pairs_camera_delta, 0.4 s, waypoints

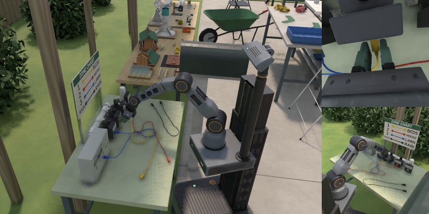R -243 81 1960, -47 69 55, 15 -55 82, 21. Base. Camera 2061, 2 -83 -56

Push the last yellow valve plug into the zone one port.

position x=+2 y=-2 z=-2 rotation rx=-0.1 ry=-0.1 rz=+0.0 grip=+7 | base forward=+0 left=+0 turn_left=+0.0
